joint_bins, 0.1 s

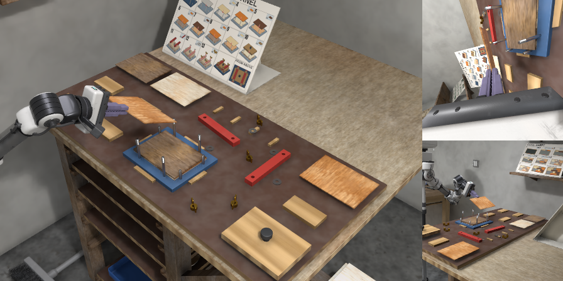R joints -64 49 77 144 -31 -77 56, 713 -104 1051, 82 -37 -44, -41 18 -90, 1. Torso joints 684. Base. Camera -219 -718 1837, 72 28 -63, 36 -93 0

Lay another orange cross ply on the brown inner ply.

141 129 129 130 138 119 119 1 128 128 128 128
